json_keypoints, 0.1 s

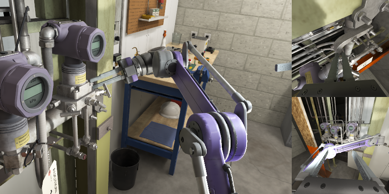R 249 -74 1368, 29 94 -20, 94 -32 -15, 80. L 614 294 1213, -5 95 -31, -32 -31 -90, 10. Camera -60 426 1495, 82 -39 -42, -38 -92 10
{"right": {"points": [215.0, -186.5, 1392.3, 202.4, -58.1, 1375.8, 296.1, -89.9, 1360.8]}, "left": {"points": [620.8, 180.0, 1250.2, 609.7, 289.3, 1199.6, 619.1, 298.5, 1226.1]}}

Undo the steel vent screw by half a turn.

{"right": {"points": [214.7, -186.5, 1392.3, 202.1, -58.2, 1375.8, 295.8, -89.9, 1360.8]}, "left": {"points": [616.1, 175.9, 1234.3, 612.6, 292.2, 1203.1, 616.3, 295.7, 1222.4]}}
